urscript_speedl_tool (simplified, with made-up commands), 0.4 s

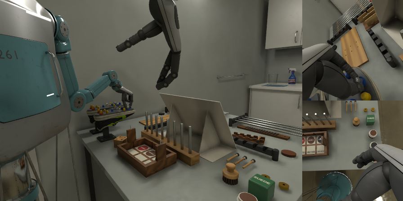R -20 -8 393, -69 65 32, 71 69 10, 96, tips 15 -12 123, 21 106 124, 4 106 125. L -159 231 1067, -1 100 0, -70 -1 -71, 3, tips 16 -34 125, 16 -60 125, 6 -44 64. Base. Camera 416, -1 18 98, 100 4 0

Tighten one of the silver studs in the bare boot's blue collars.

right: speedl(in_tool([0.000, 0.000, 0.000, 0.00, 0.00, 0.00]), a=5)
right: rq_move(0)
right: set_thumb([0.000, 0.000, 0.000])
right: set_index([0.000, 0.000, 0.000])
right: set_middle([0.000, 0.000, 0.000])
left: speedl(in_tool([0.003, -0.001, 0.000, -0.01, 0.00, 2.17]), a=5)
left: rq_move(255)
left: set_thumb([0.000, 0.000, 0.000])
left: set_index([0.000, 0.000, 0.000])
left: set_middle([0.000, -0.003, -0.001])
set_base([0.000, 0.000, 0.000])
